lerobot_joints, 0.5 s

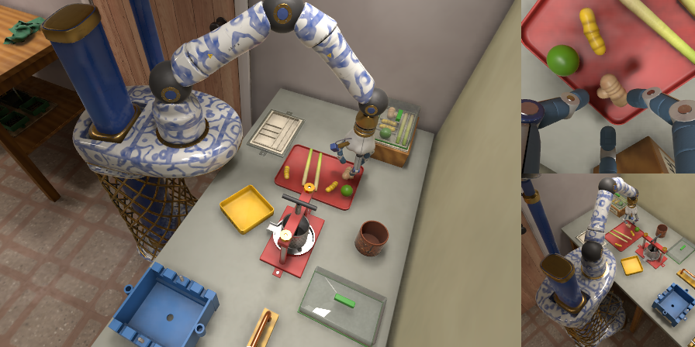R joints -20 53 -20 86 23 46 -103, 589 63 73, 0 0 -100, -8 100 0, 45, tips 0 -31 147, 26 15 146, -26 15 147. Torso joints 591. Base. Camera 446 -669 882, -13 61 -78, 98 21 0
{"j1.pos": -20.4, "j2.pos": 52.9, "j3.pos": -20.5, "j4.pos": 85.6, "j5.pos": 22.6, "j6.pos": 45.8, "j7.pos": -103.0, "grip.pos": 32, "thumb_x.pos": 0.0, "thumb_y.pos": -30.6, "thumb_z.pos": 146.8, "index_x.pos": 26.2, "index_y.pos": 15.1, "index_z.pos": 146.5, "middle_x.pos": -26.3, "middle_y.pos": 15.1, "middle_z.pos": 146.5, "t1.pos": 590.7, "forward.pos": 0.0, "left.pos": 0.0, "turn_left.pos": 0.0}

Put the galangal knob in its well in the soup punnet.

{"j1.pos": -19.5, "j2.pos": 57.3, "j3.pos": -18.7, "j4.pos": 84.8, "j5.pos": 23.5, "j6.pos": 41.9, "j7.pos": -102.4, "grip.pos": 32, "thumb_x.pos": 0.0, "thumb_y.pos": -31.0, "thumb_z.pos": 147.4, "index_x.pos": 27.2, "index_y.pos": 16.0, "index_z.pos": 146.9, "middle_x.pos": -27.2, "middle_y.pos": 16.0, "middle_z.pos": 146.9, "t1.pos": 590.7, "forward.pos": -0.1, "left.pos": 0.1, "turn_left.pos": 0.0}
